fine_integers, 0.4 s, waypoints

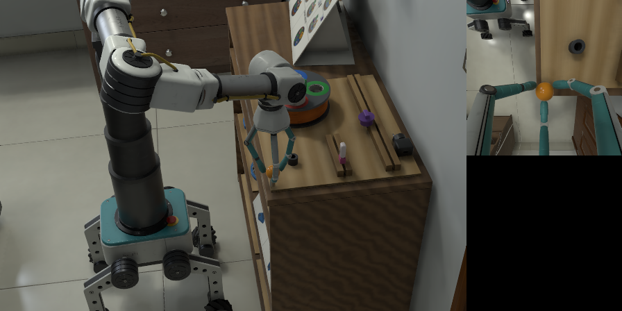R 359 -436 60, 0 0 -100, 83 -55 0, 36, tips 0 -23 199, 21 13 199, -23 13 199. Base. Camera 113 -1674 1174, 9 76 -64, 99 -16 -5
35893,-43628,5976,27645,14870,-6,3635,0,-2293,19946,2143,1255,19936,-2255,1283,19896,0,0,0

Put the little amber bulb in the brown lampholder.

35895,-43629,5983,27646,14870,-4,1732,0,-1799,19946,1747,989,19858,-1813,1080,19892,-8,9,0
